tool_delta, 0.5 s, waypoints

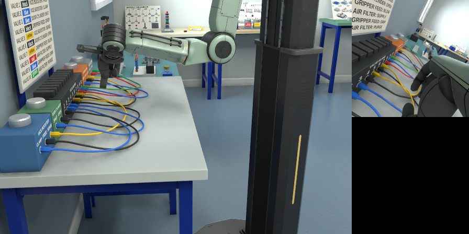R -265 353 1316, -21 95 22, -6 -24 97, 16, tips 22 32 129, 23 81 130, 8 52 90, -14 48 80. Base. Camera 1357, 0 35 94, 100 1 0

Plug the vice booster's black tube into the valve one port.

R467520467499500500501t500500500i500500500m500500500r500500500 B500500500
